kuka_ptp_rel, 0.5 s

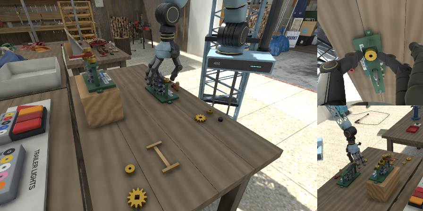R joints 23 16 -14 129 6 35 15, 447 -278 133, 0 -1 -100, 56 -83 0, 32, tips 0 -29 175, 30 97 175, 0 27 178, -30 98 174. Torso joints 450. Base. Camera 1179 -36 436, -79 -31 -52, -36 93 -2

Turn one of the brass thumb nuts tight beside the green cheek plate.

PTP_REL {A1 3.54, A2 -0.07, A3 3.95, A4 -0.17, A5 -1.90, A6 0.24, A7 -19.17}
GRIP(37.7)
SET_thumb({thumb_x 0.0, thumb_y 1.1, thumb_z 0.1})
SET_index({index_x 0.0, index_y 18.2, index_z -12.0})
SET_middle({middle_x 0.0, middle_y 0.2, middle_z 0.2})
SET_ring({ring_x 0.0, ring_y 17.7, ring_z -12.0})
